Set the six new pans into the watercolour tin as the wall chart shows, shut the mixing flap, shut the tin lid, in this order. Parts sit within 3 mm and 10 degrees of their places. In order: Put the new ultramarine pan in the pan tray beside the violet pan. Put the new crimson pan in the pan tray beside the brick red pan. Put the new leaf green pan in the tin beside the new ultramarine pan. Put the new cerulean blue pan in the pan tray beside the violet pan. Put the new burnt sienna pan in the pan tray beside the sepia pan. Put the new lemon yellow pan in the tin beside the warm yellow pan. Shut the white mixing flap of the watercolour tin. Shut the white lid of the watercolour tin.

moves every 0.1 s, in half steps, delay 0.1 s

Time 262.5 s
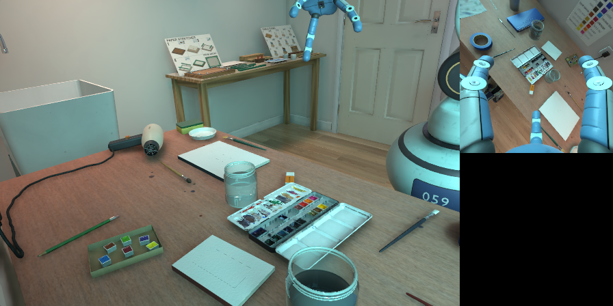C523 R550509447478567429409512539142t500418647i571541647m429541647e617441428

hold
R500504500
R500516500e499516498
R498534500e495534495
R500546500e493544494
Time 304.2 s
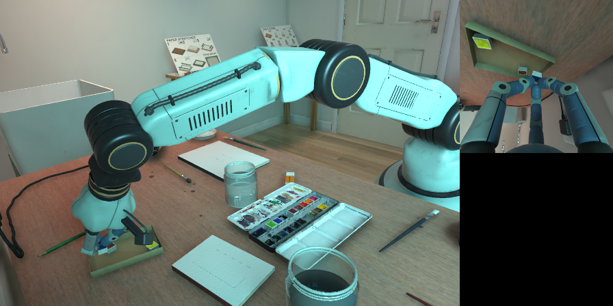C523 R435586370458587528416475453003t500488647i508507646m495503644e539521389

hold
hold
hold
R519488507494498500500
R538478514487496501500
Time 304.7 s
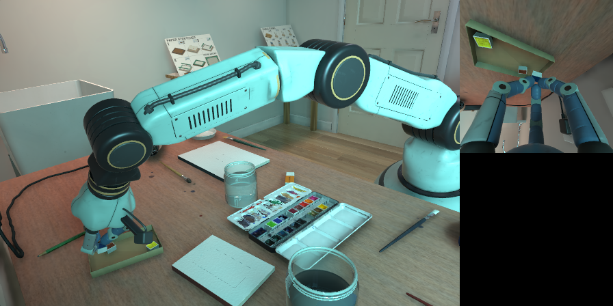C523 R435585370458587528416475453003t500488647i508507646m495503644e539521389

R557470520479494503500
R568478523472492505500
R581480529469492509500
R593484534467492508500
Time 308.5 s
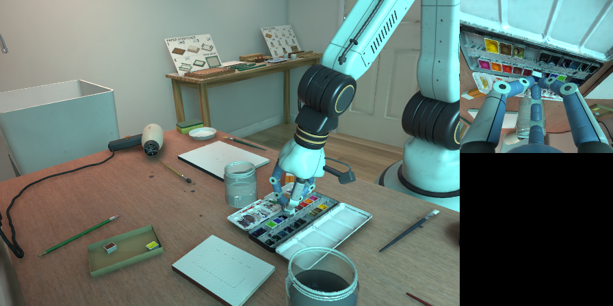C523 R524590398477596514412486455003t500488647i508507646m494503644e596468412

R499506498512498495500
R501504496517500504500
R503504495522500512500
R504506493519500513500
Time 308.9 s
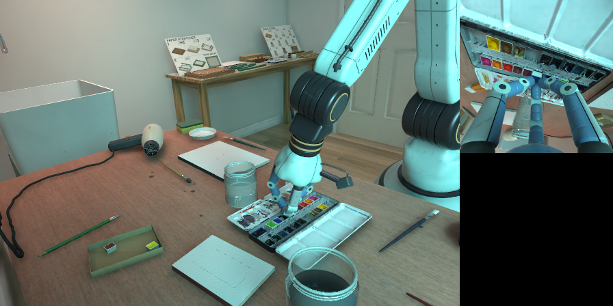C523 R523591397482596522412494453003t500488647i508507646m494503644e591470409

R501506494514500510500
R501502496509500504500
R500500498
hold
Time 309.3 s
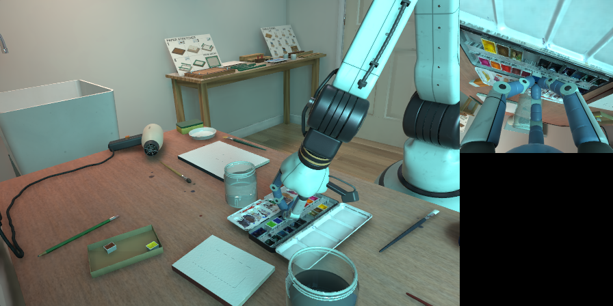C523 R524592396475590535412494452003t500488647i508507646m494503644e589471406

hold
R500498500t500503498i497496498m500501500
R498496501t500500499i501498499m496503501
R498494501t500497499i506501500m492505502
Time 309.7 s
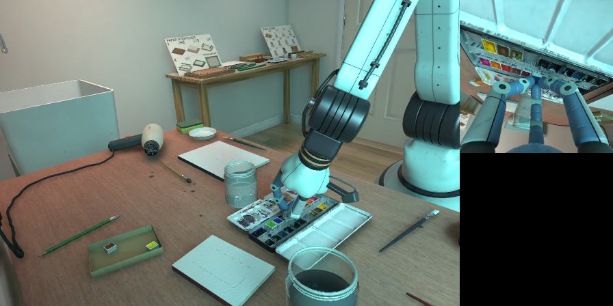C523 R524591396475590535412494452003t500488647i508507646m494503644e589471406

R500490500t500496500i507502500m492505502
R500484500i506502501
R498476500498498500500
R488472499494490500500
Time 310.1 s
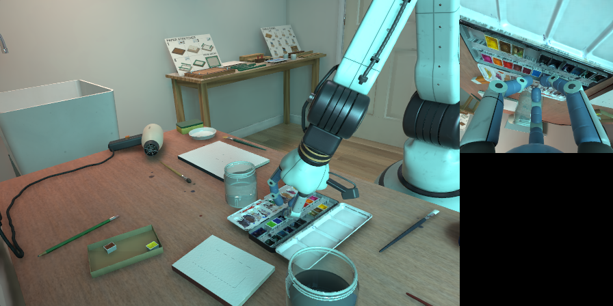C523 R524589396475590535412494452016t500484646i514508646m486508646e590470407

R476470498487484501500
R464468495481478501500
R454466493479474503500
R448468493480470507500
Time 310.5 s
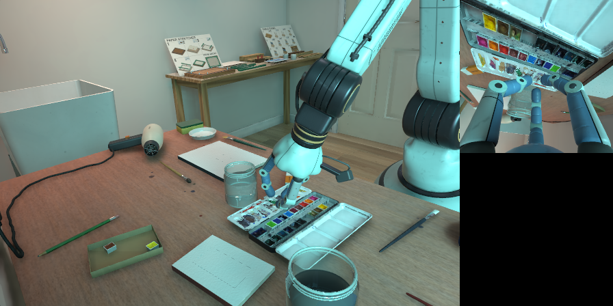C523 R519583395471593524418489444018t500483647i515508647m485508646e596468411

R444470492481470512500
R440474491483470512500
R434476492486468515500
R428478490492468516500
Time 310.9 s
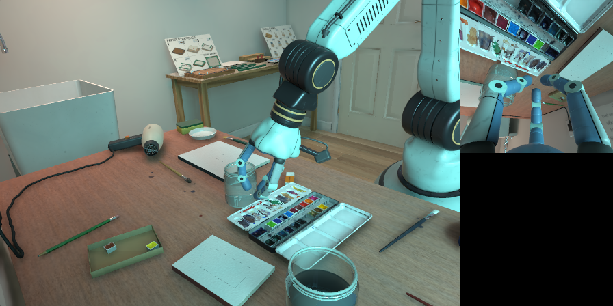C523 R506576393462592503434475430018t500483647i515508647m485508646e598467413

R425478487496468517500
R419482486500468516500
R413486484506466516500
R410490482513468514500
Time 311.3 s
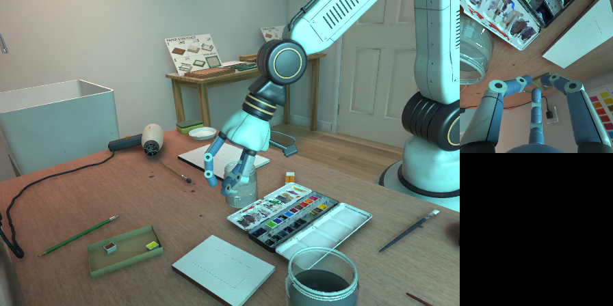C523 R489571390452587489456465418018t500483647i515508647m485508646e591469411

R407494483516468510500
R407500483517468506500
R409506483516468504500
R410512482514466501500
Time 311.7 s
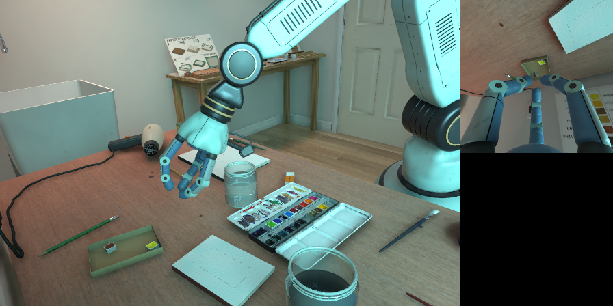C523 R469570386450585486480473406018t500483647i515508647m485508646e576475409

R411518484511466497500
R415526487505466495500
R423534487501466496500
R435538488497468497500
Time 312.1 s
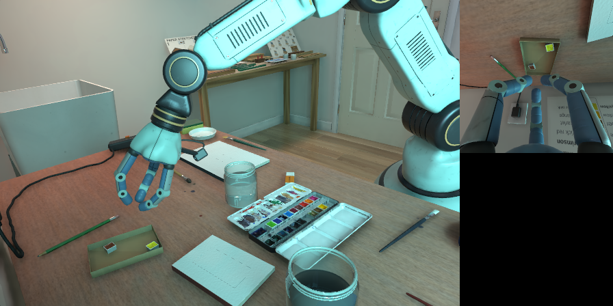C523 R449574383456588481504481402018t500483647i515508647m485508646e557488407

R446540493494470499500
R462536495494476500500
R474532496494482500500
R482524498494486500500
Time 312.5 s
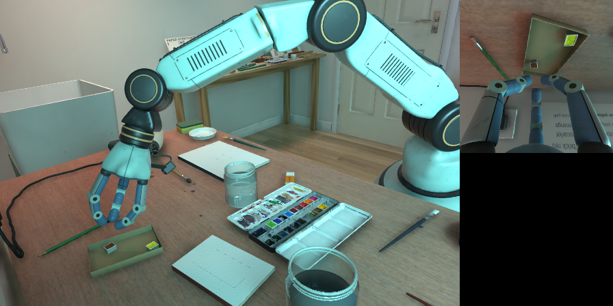C523 R437583380464588469525478406018t500483647i515508647m485508646e543502409

R490518500495490503500
R496510499
hold
hold
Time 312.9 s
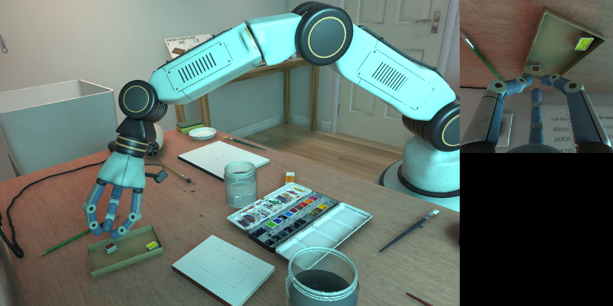C523 R435587380465587464532475409018t500483647i515508647m485508646e540506410

hold
R497512497
R494522492500502500500
R493524494
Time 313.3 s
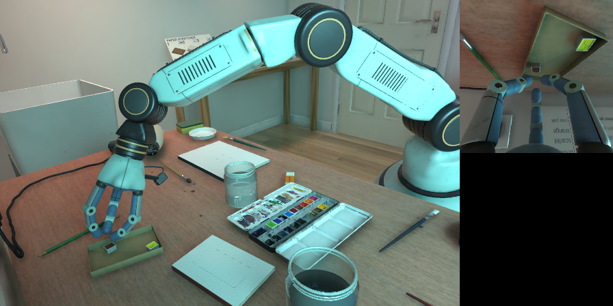C523 R435588379465587464532475409018t500483647i515508647m485508646e539507410

R497520497
R500516500
R500510500
R500504500
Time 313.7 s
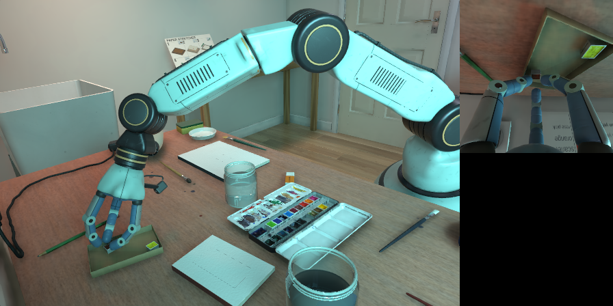C523 R434592379465586464532475408018t500483647i515508647m485508646e538509410

hold
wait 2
Rt500505500i496498500m504498500
hold
Rt500505500i495497500m504498500
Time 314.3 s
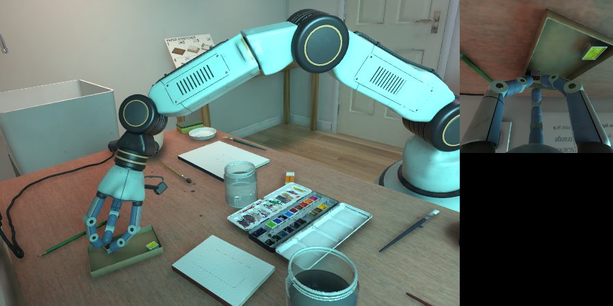C523 R434593379465586464532475408014t500486647i513508647m487507646e538510410

Rt500502499i498499499m502499499
Rt500504498i494497497m505497497
hold
Ri495496497
